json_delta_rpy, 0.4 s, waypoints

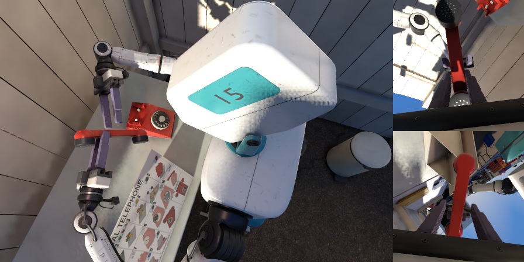R 494 15 327, -49 85 -22, -70 -23 68, 60. L 493 77 348, 30 -95 -2, 70 23 -68, 31. Base. Camera 114 216 1058, 13 -34 -93, -95 -33 -1

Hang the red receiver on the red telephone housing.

{"right": {"position": {"x": -16.3, "y": 28.9, "z": -6.7}}, "left": {"position": {"x": -0.1, "y": 0.3, "z": 0.5}, "rotation": {"roll": -0.2, "pitch": 0.1, "yaw": 0.0}, "grip": 0.00}}
